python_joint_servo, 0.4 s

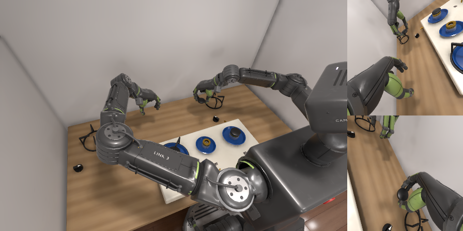R joints 84 24 -79 95 64 -68 35, 532 8 167, 0 -1 -100, 79 61 0, 33, tips 15 22 124, 24 70 125, 6 70 125, -10 42 56, -22 42 51. L joints 107 52 -114 72 137 -66 -68, 543 290 177, 0 0 -100, -25 97 0, 59, tips 15 -10 124, 24 -84 126, 6 -84 125, -10 -40 66, -21 -39 60. Torso joints 451. Base. Camera -42 421 799, 61 -27 -74, -37 -93 3
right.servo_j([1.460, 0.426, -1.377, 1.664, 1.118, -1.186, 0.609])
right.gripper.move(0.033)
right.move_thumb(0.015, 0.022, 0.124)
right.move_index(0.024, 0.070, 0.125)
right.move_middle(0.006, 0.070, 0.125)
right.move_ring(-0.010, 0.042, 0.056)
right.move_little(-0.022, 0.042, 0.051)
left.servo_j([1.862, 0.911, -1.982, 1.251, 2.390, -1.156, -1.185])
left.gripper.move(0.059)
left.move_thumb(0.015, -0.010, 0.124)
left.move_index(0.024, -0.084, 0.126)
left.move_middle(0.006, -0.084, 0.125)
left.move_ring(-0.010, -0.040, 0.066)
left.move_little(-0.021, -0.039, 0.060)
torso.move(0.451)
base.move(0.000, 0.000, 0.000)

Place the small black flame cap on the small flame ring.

right.servo_j([1.445, 0.373, -1.412, 1.922, 1.027, -1.268, 0.835])
right.gripper.move(0.018)
right.move_thumb(0.016, 0.036, 0.121)
right.move_index(0.023, 0.062, 0.124)
right.move_middle(0.006, 0.063, 0.123)
left.servo_j([1.860, 0.910, -1.982, 1.251, 2.389, -1.154, -1.185])
left.move_thumb(0.015, -0.009, 0.124)
